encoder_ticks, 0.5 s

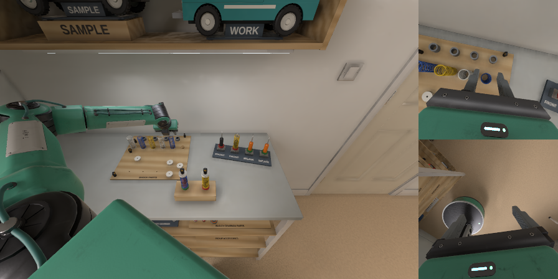R joints 11 78 -16 125 -102 93 -142, 413 -428 145, 0 0 -100, 0 -100 0, 110. L joints 89 78 -107 101 57 -58 -112, 594 569 117, 42 26 -87, 53 -85 0, 42. Torso joints 663. Base. Head 31 41. Camera 126 43 662, 64 38 -66, 51 -86 0
2178,2931,1863,3473,882,3109,430,110,3059,2933,827,3194,2697,1393,779,42,663,0,0,2048,2397,2519

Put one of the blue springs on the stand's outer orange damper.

2178,2931,1863,3473,882,3109,430,110,3033,2923,820,3183,2676,1420,800,42,663,0,0,2048,2395,2519
